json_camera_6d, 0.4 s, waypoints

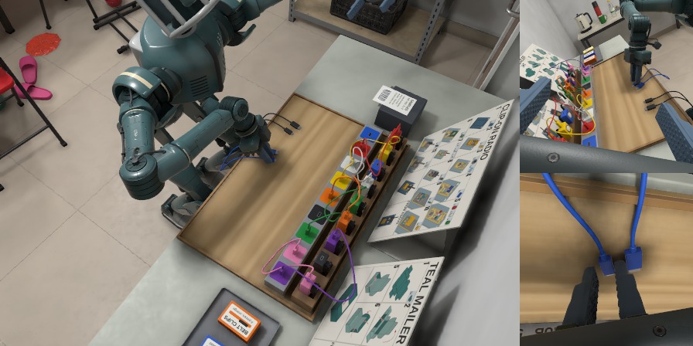R 25 -50 1289, 45 56 70, 18 -82 55, 19. L 300 -454 1228, -58 77 -27, -56 -13 82, 110. Base. Camera 1081, 0 -55 -84
{"right": {"position": [0.025, -0.050, 1.289], "rotation": [-0.877, 0.119, 0.465, 0.178, -0.819, 0.546], "gripper": 0.019}, "left": {"position": [0.300, -0.454, 1.228], "rotation": [-0.591, -0.626, -0.509, -0.563, -0.132, 0.816], "gripper": 0.110}, "base": [0.000, 0.000, 0.000]}

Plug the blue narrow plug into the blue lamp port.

{"right": {"position": [0.025, -0.047, 1.296], "rotation": [-0.874, 0.119, 0.471, 0.182, -0.819, 0.544], "gripper": 0.019}, "left": {"position": [0.300, -0.454, 1.228], "rotation": [-0.590, -0.626, -0.510, -0.565, -0.132, 0.815], "gripper": 0.110}, "base": [0.000, 0.000, 0.000]}
